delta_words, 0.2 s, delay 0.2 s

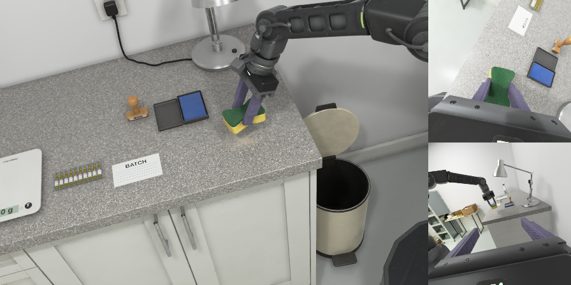R 488 783 1155, -92 19 -34, -33 7 94, 110. L -58 873 885, -37 93 -5, -42 -12 90, 44. Camera 1876, -11 73 67, 99 15 0

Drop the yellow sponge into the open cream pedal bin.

R right 0 tipaway 0 L right 83 up 4 away 55 tipaway 2 cw 3 tipright 2 close 3
